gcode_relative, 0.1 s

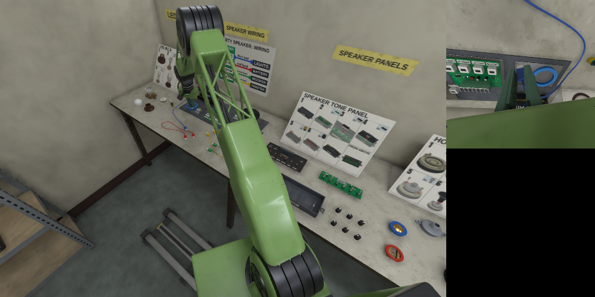R 1031 66 91, 10 -7 -99, 55 84 -1, 15. Base. Camera 16 171 785, 65 -20 -74, -29 -96 0

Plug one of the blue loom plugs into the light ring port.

G91 G1 X5.7 Y-3.1 Z-2.9 A-2.0 B-2.5 C-2.8 S0.0
